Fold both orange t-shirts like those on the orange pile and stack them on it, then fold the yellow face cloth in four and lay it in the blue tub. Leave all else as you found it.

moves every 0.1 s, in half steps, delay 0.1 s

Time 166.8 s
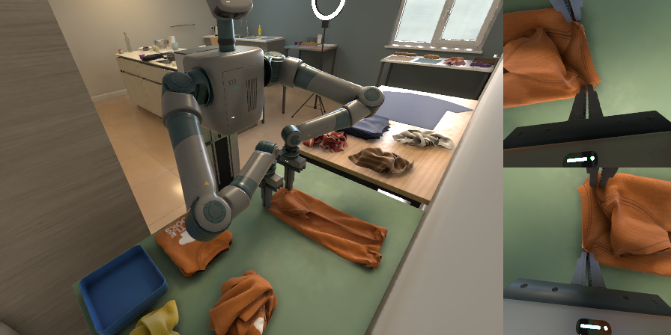C535 R510672426500600500572500431005e468608353 L536672455501600500428501570005e613581480

hold
hold
L502504499
hold
hold
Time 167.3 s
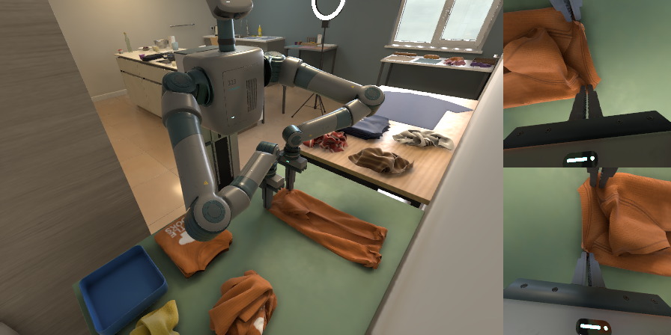C535 R510672425500600500573500431005e468608352 L537672454500600500428500570005e613581480

R501488497 L504488495500498500500
R504472495 L507472492
R510448492 L511448487
R513428491500500500495 L513430486501498502495
R516416487 L517418481
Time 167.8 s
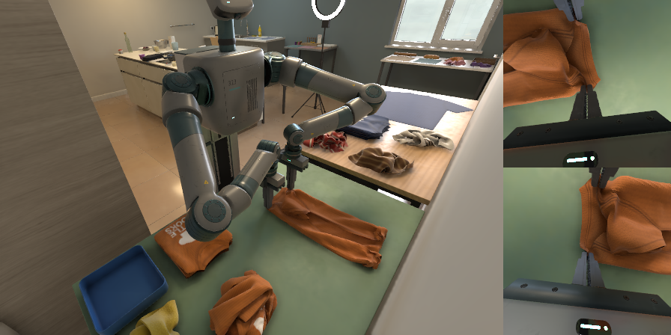C535 R511669424500600500572500431004e469606352 L538669453500600500428500569003e614578480

R518414483501500502500 L519416480
R521416479502500504500 L522416479503500501500
R524416478 L526416477504500503500
R527418474502500504500 L527418474
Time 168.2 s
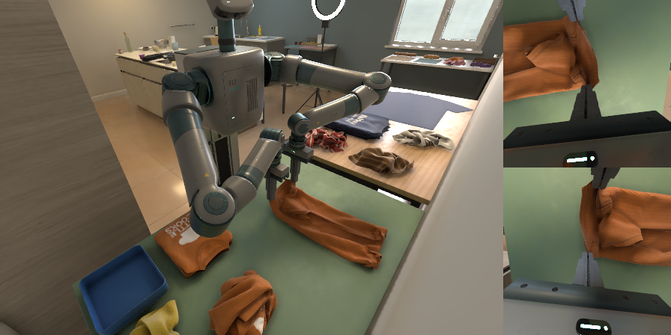C535 R514656422499600500572501431002e473598349 L541656450499600500427499569002e617567481

R529418475 L528418473
R528418473504500503500 L528418473501500502500
R528418473 L528418476504500503500e510426522
R527416474e512408480 L527418474
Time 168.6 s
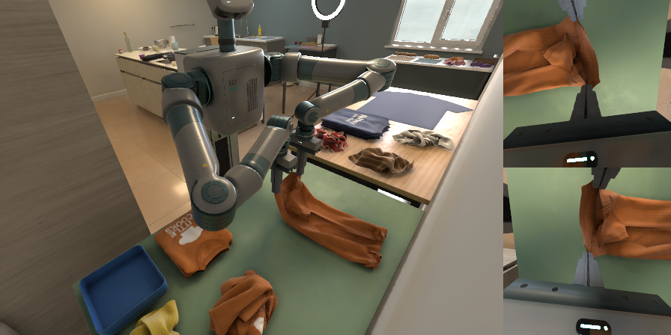C535 R519643418498600502572503431002e476588346 L546643445498600502427498569002e619555484

R526416477501500502500e514400481 L523416476
R524416478502500504500e512406484 L522416479501500502500
R520416482e509424491 L520414482502500504500
R518414483 L516414484
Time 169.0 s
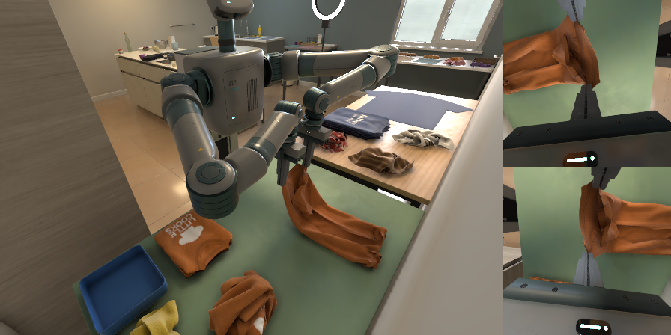C535 R523630413497600503572504431002e478573343 L550630441497600503427496568002e619544487

R516412487503500501500 L515412485
R515412485504500503500 L515412485503500501500
R515412485e500426496 L516412487503500501500
R514412488502500504500e499410498 L513412486504500503500e497470511
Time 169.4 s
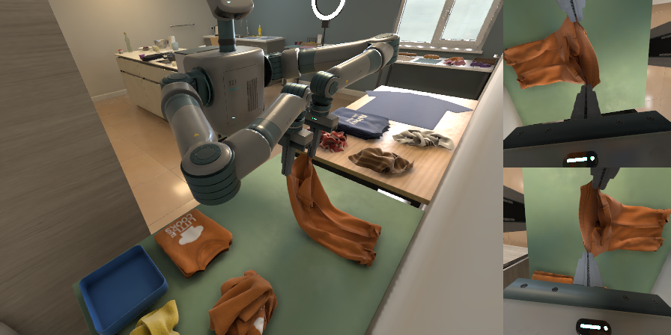C535 R526617410496600504572506431002e478563342 L553617439496600504427494568002e619535490

R514410488e500410500 L512412489e493450516
R513408491502500504500e498422501 L510410490502500504500
R511408491e499438503 L510408490
R508408493e498434505 L507408492502500504500
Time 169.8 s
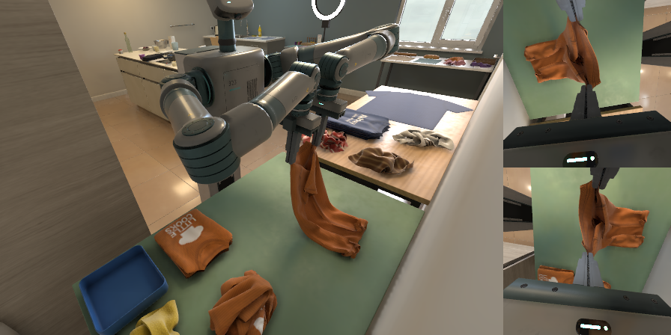C535 R529603408494600505572508431002e478549341 L556603436494600506427492568002e618527493

R506410494501500502500e493418508 L508408493
R504410495501500502500e492416511 L505410497504500503500
R504410498502500504500e492424511 L504410498
R500410500504500503500 L500410500
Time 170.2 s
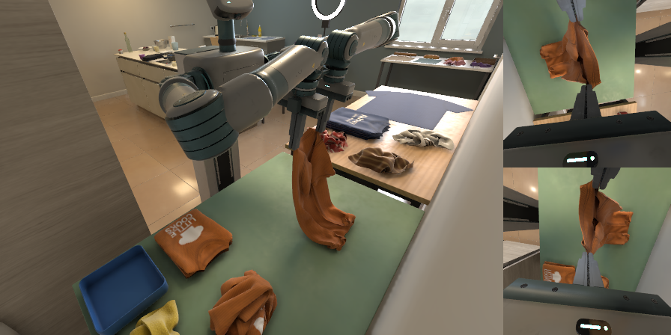C535 R530588407493600506572509431002e478537343 L557588435493600507428490568002e616519495

R497410504e493432516 L496410502503500501500
R496408505e485422518 L493410504
R492408507501500502500e486422519 L492410507504500503500
R490408510 L490410510
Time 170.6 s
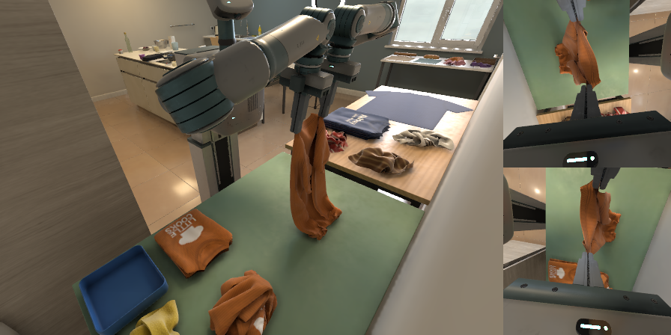C535 R530574407492599508572511431002e476525345 L557574435492599508427489568002e614512497

R488410511502500504500e487432521 L488410511
R487410514e481426524 L486410512501500502500
R485412515502500504500e482430526 L484412513501500502500
R485422515e487446521 L484422513502500504500
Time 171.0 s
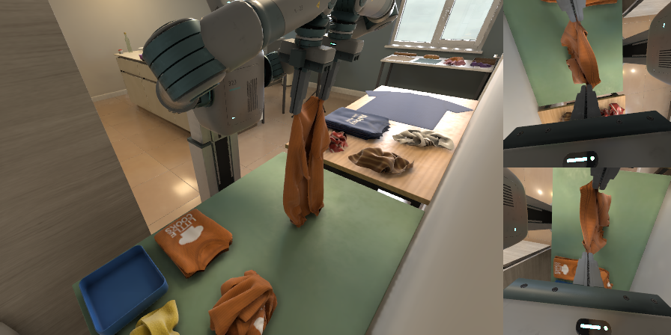C535 R529560408491599509572513431002e473513348 L556560436491599509428488568002e611505498

R486436512e493464516 L487436514
R491458509 L491460509
L496478505
hold
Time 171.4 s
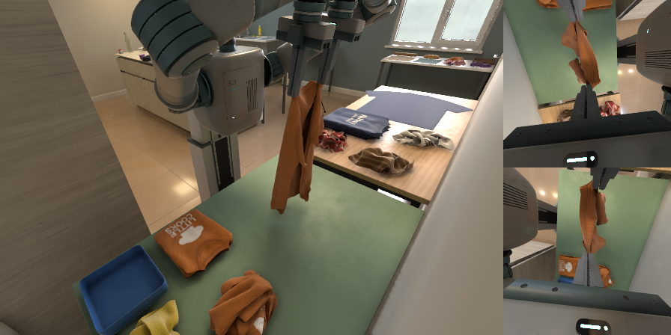C535 R527549410490599509572513432002e471505351 L554549438490599509428486568002e608500499

hold
hold
hold
hold
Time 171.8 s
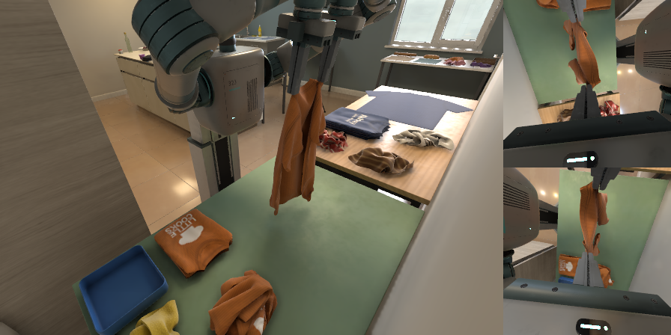C535 R527548410490599509572514432002e472505352 L554548438490599510428486568002e608499499

hold
R496500500 L496500502
hold
hold
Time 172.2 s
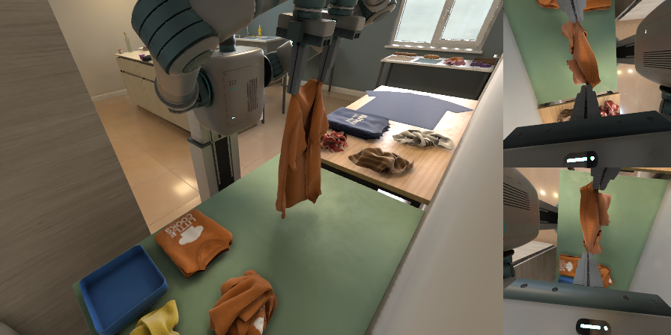C535 R527548410490599509572514432002e471505352 L554548438490599510428486568002e608499499

L496498502
hold
hold
hold
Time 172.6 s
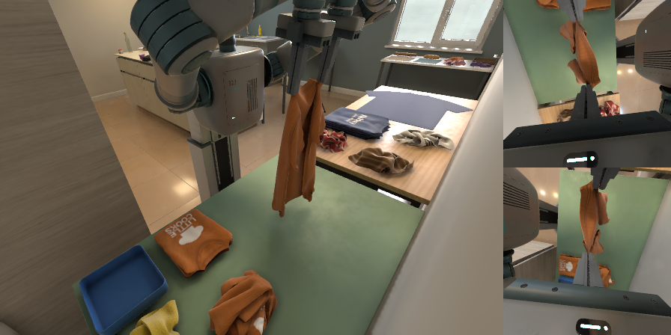C535 R526548410490599509572514432002e471505352 L553548438490599510428486568002e608499499

hold
hold
hold
hold
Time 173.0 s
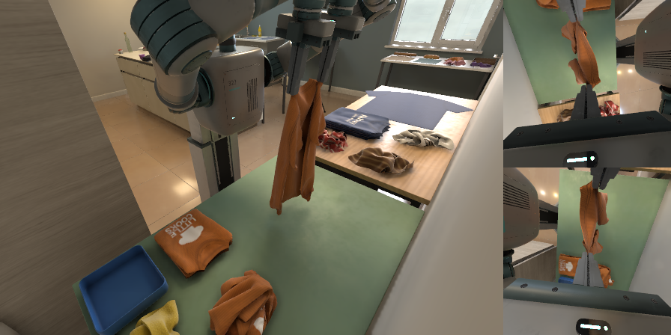C535 R526548410490599509572514432002e471505352 L553548438490599510428486568002e608499499

hold
hold
hold
hold
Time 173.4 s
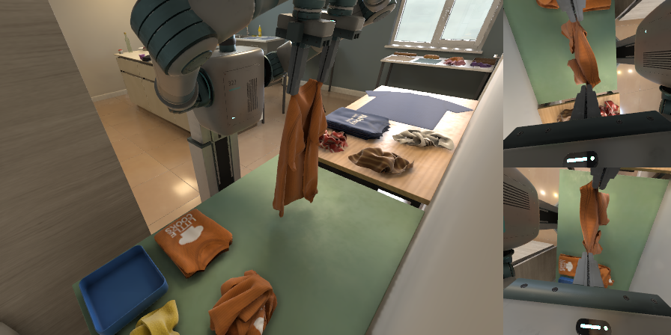C535 R526548410490599509572514432002e471505352 L553548438490599510428486568002e608499499

hold
hold
hold
hold
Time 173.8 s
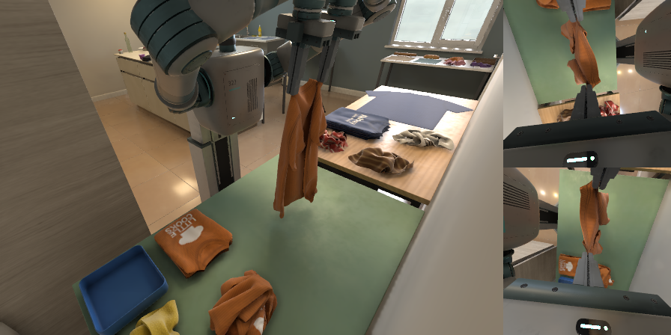C535 R526548410490599509572514432002e471505352 L553548438490599510428486568002e608499499

hold
hold
hold
hold
